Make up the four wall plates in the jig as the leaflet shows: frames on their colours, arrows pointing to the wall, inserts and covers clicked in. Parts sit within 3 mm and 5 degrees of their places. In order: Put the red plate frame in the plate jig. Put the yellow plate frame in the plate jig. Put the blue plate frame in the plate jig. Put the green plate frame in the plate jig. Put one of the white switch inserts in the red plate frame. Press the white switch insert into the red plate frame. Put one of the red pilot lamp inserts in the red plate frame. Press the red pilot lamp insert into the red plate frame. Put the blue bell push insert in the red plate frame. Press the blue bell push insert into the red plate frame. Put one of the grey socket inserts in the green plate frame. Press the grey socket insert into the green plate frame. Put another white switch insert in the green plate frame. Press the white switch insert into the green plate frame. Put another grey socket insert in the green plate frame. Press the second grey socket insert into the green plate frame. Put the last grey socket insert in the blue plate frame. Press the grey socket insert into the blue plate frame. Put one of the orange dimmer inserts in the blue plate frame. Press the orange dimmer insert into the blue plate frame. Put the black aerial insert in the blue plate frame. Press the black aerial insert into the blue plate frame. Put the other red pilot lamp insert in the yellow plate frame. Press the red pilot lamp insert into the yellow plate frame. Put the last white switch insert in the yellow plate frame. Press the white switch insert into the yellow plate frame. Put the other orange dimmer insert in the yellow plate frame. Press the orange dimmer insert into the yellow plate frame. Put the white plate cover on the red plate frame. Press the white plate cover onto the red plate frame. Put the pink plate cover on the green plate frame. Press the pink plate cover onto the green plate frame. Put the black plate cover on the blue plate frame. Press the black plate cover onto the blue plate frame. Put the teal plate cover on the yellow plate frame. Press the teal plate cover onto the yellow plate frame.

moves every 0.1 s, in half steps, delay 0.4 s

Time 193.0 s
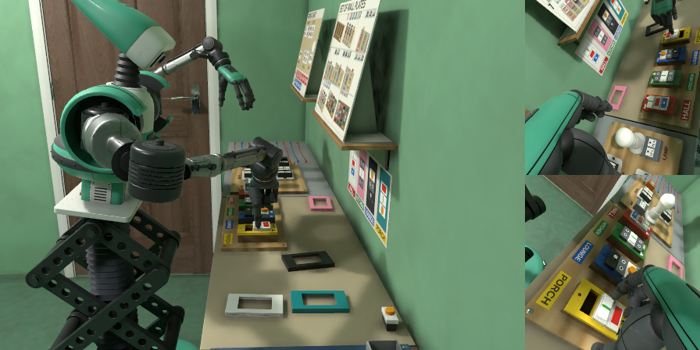C517 R498618537500600494495506600041t515509625i515585625m507544571r490540562l478540556e455560447 L473563657501600500426500567096t515512623i521394624m504394625r487393622l472396602e383552687

R500540496r500500501
R500540494i500504501
R500538494492500502500m500500501l501499501
Ri500506502
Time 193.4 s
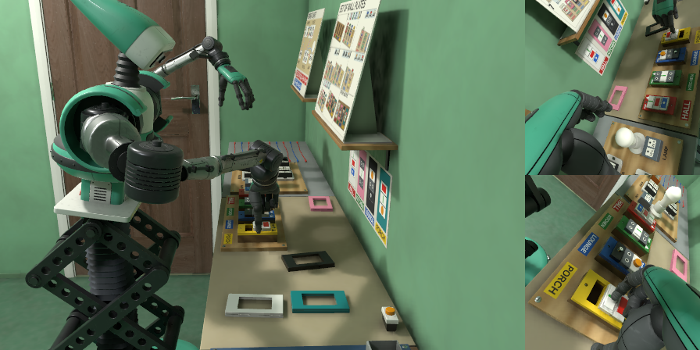C517 R498621535500600492495508600040t515508625i515583625m507544574r490541565l478540558e454560447 L473563657501600500426501567096t515512623i521394624m504394625r487393622l472396602e383552687

Ri500507502
Ri500508502
R500538492i500510501
R500534492
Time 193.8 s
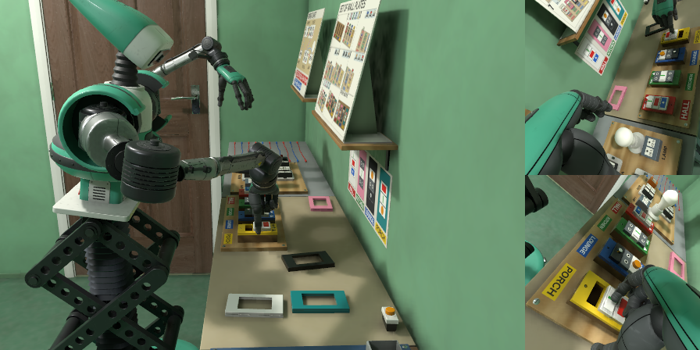C517 R498621535501600495495505600039t515508625i515580624m507544574r490540566l479539560e454560447 L472563657501600500426501567096t515512623i521394624m504394625r487393622l472396602e382551687

R500514492i500511501
R500492494i500511501
R502484496490502502500i500510500
R504482496494506500500i500503499
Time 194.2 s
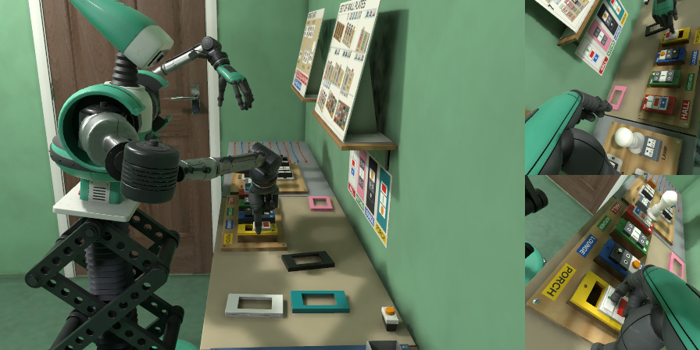C517 R498621535501600496495504600039t515508625i515581625m507544575r490540566l479539560e453560446 L472563657501600500426501567096t515512623i521394624m504394625r487393622l472396602e382551687

R513480483498518502500i500495499
R524478465500534506500i500493500
R540480446502554510500i500495500
R553488430504570510500
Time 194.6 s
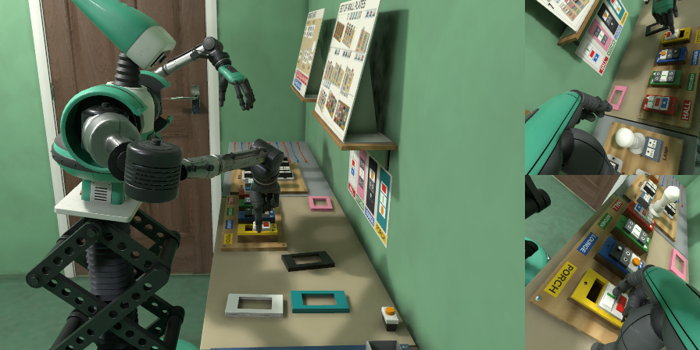C517 R498619533499600492496508600044t515508625i515592626m507544575r490540566l479539560e453560446 L473564657501600500426500567096t515512623i521394624m504394625r487393622l472396602e383552687

R562496419506580510500
R562502413510584510500
R564504411512588509500
R562506411512588509500
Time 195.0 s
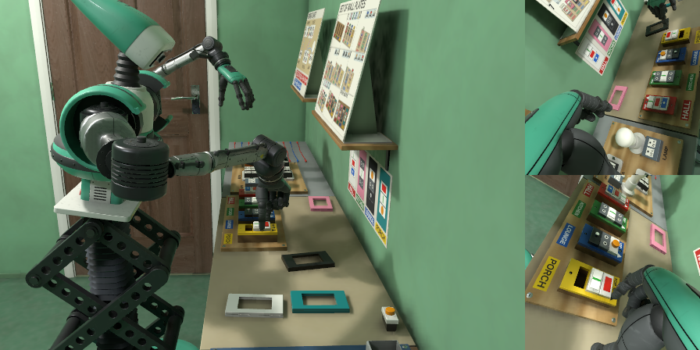C517 R504615525492599493525508596041t515508625i515585626m507544575r490540566l479539560e449558444 L473563657501600500426500567096t515512623i521394624m504394625r487393622l472396602e383552687

R562504413512586507500
R562504413512586503500
R560504412514588499500
R558504412514588499500
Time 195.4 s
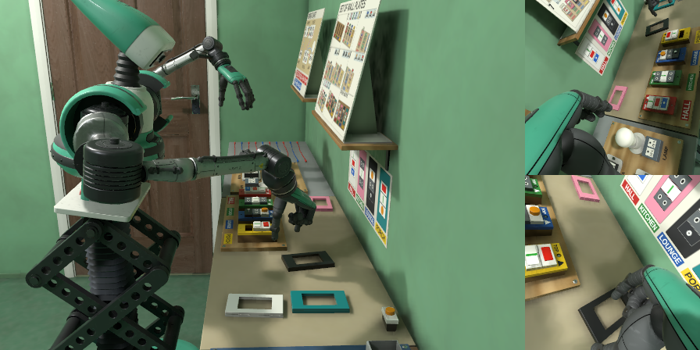C517 R515615510485599506571506570041t515508625i515585626m507544575r490540566l479539560e439557439 L473563657501600500426500567096t515512623i521394624m504394625r487393622l472396602e383552687

R558502414512586497500
R558500416512586495500e506496500
R558502418510588492500
R560500418508588490500
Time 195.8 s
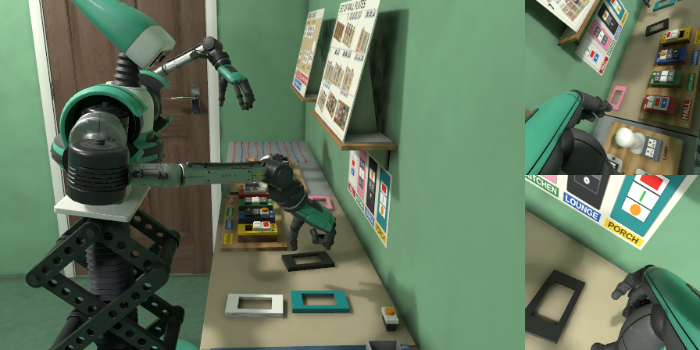C517 R529616489494597525600505507041t515508625i515585626m507544575r490540566l479539560e433557437 L473563657501600500426500567096t515512623i521394624m504394625r487393622l472396602e383552687

R559502420507588488500
R559502422505586488500
R557510428503582488500e565508529
R555518436501576488500e569510535
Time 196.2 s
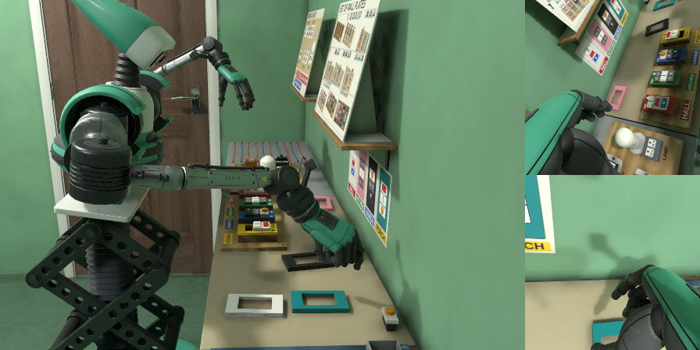C517 R542616471516594530585503447041t515508625i515585626m507544575r490540566l479539560e434557437 L473563657501600500426500567096t515512623i521394624m504394625r487393622l472396602e383552687

R544526452500560490500e566514537
R529534467500544494500
R517524483498524498500
R508514494498510500500
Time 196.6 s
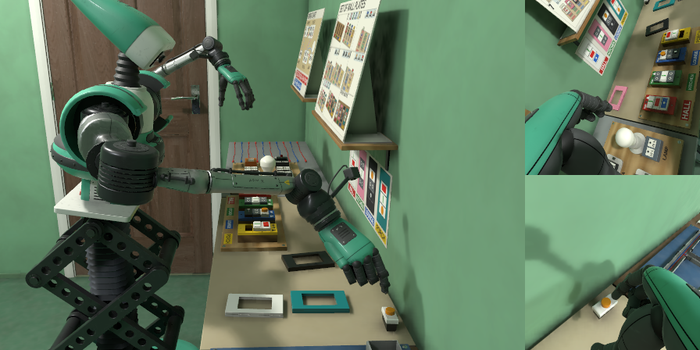C517 R555617454539590517539500408041t515508625i515585626m507544575r490540566l479539560e444559441 L473563657501600500426500567096t515512623i521394624m504394625r487393622l472396602e383552687

R502506500
hold
hold
R500514500500502500500i500498500
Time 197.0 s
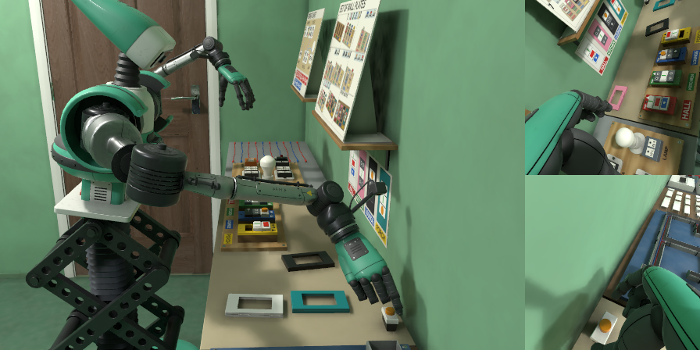C517 R561622448546589505513499401041t515508625i515585626m507544575r490540566l479539560e455562447 L473563657501600500426500567096t515512623i521394624m504394625r487393622l472396602e383552687

R500526498t500503500i500496500
R500532498500502500500i500496500
R500530500i500495500
R500522500t500503500i500495500
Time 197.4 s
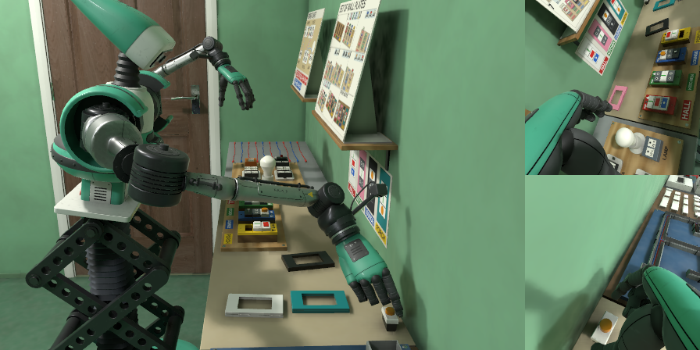C517 R561623448546589505513498401041t515508625i515585626m507544575r490540566l479539560e456562448 L473563657501600500426500567096t515512623i521394624m504394625r487393622l472396602e383552687

R500514500t500503500i500495500
Rt500503500i500495500
Rt500503500i500495500
Rt500504500i500494500
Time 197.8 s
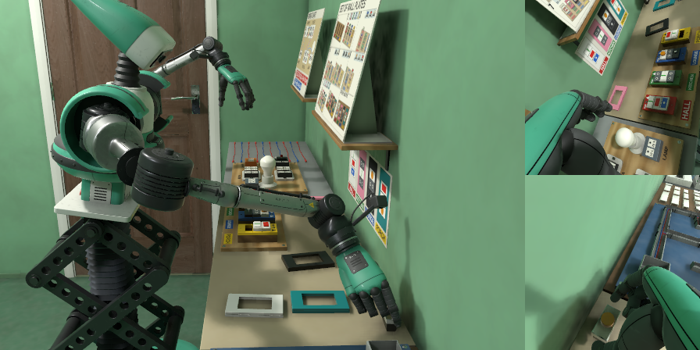C517 R561630447546589504511498401035t515511625i515579626m507544575r490540566l479539560e457564449 L473563657501600500426500567096t515512623i521394624m504394625r487393622l472396602e383552687

Rt500505500i500494500
Rt500501500i500498500
Rt501506499i501494499m500500499r500500499l500500499
Rt501510498i501490497m500500497r500500497l500500497
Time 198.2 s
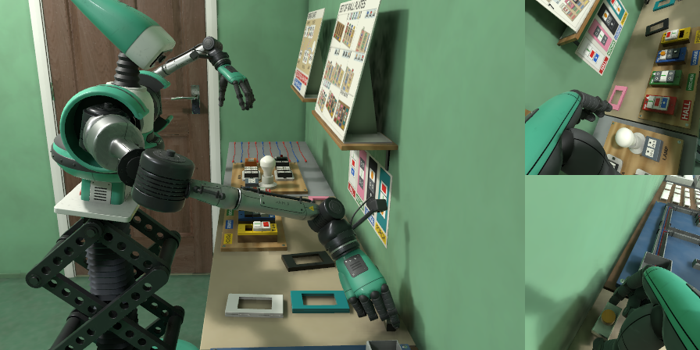C517 R561631447546589504511498401029t515514625i515574626m507544575r490540566l479539560e457565450 L473563657501600500426500567096t515512623i521394624m504394625r487393622l472396602e383552687

Rt501512498i501488497l501500497
Rm500500497r500500497
R498494500t501513499i502488498m500500497r500500497l501501497
R498484502m500500497
R498470506500496500500t501513498m500500497r500500497l500500498
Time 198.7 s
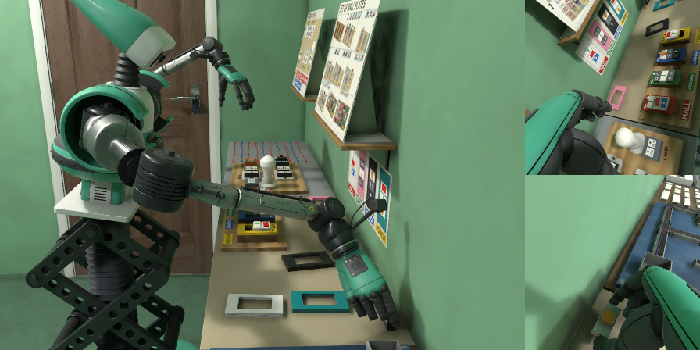C517 R561631447546589504511498401027t515516625i515571626m507544574r490540565l479539559e457565450 L473563657501600500426500567096t515512623i521394624m504394625r487393622l472396602e383552687

R493458512500490500500m500500497r500500497l500500498
R481444525500474500500
R468436541500458500500i501487497m500500497r500501498l500501498
R453442560500438500500
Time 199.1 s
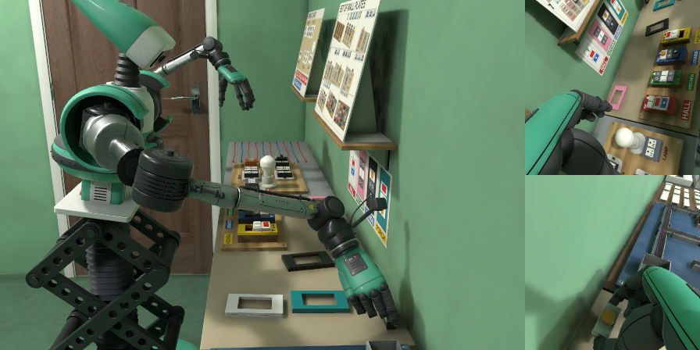C517 R561630447546589504511498401026t515516625i516571626m507544569r490540561l479540555e457564449 L473563657501600500426500567096t515512623i521394624m504394625r487393622l472396602e383552687

R443450576500422500500m500500497r499501499
R436466583500412500500
R436480587500410500500m500501498r499501499l500501499
R436492589502410502500
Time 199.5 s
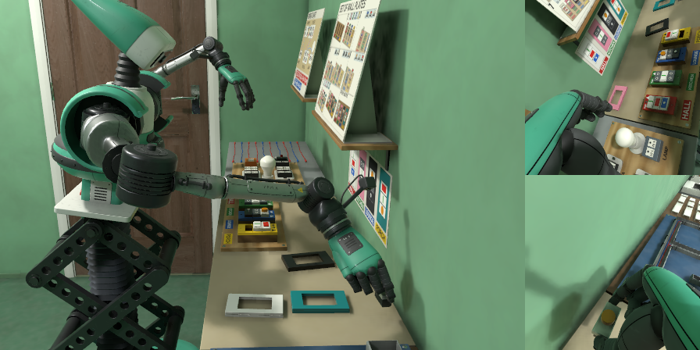C517 R557619453545589512528498404026t515517624i516571626m507544566r491540558l479540553e449561444 L473563657501600500426500567096t515512623i521394624m504394625r487393622l472396602e383552687

R436498589502408502500
R438500589502408500500r500502499
R440500590502410500500
R440500592502410500500
